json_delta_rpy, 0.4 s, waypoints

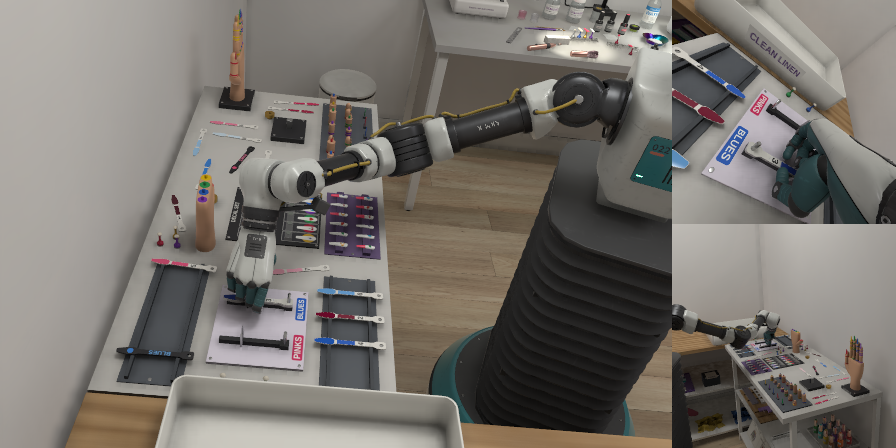R 512 -603 16, 0 0 -100, 96 30 0, 4, tips 17 33 106, 18 61 108, 6 43 70, -10 40 63, -22 40 57. Base. Camera 1242 -270 854, -75 -22 -63, -36 93 11

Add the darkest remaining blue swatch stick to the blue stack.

{"arm": {"position": {"x": 2.1, "y": 18.4, "z": 29.3}, "rotation": {"roll": 0.1, "pitch": 0.1, "yaw": 0.5}, "thumb": {"thumb_x": 0.0, "thumb_y": 0.1, "thumb_z": 0.0}, "index": {"index_x": -0.3, "index_y": 0.3, "index_z": 0.0}, "middle": {"middle_x": 0.0, "middle_y": 0.0, "middle_z": 3.5}, "ring": {"ring_x": 0.0, "ring_y": -0.2, "ring_z": 2.6}, "little": {"little_x": 0.0, "little_y": -0.4, "little_z": 1.9}}, "base": {"forward": -0.1, "left": -0.2, "turn_left": 0.0}}
